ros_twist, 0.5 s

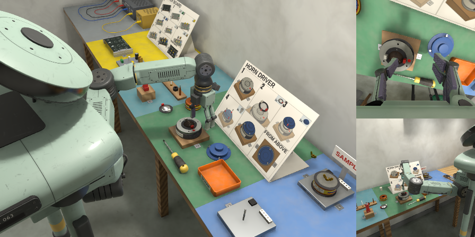R 724 118 116, 0 0 -100, 1 -100 0, 82. Base. Camera -5 -594 924, 51 60 -62, 76 -65 0

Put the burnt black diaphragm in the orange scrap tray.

twist: {linear: {x: -0.017, y: 0.108, z: 0.003}, angular: {x: 0.00, y: -0.01, z: -0.43}}
gripper: {position: 0.082}
cmd_vel: {linear: {x: 0.000, y: 0.000}, angular: {z: 0.000}}
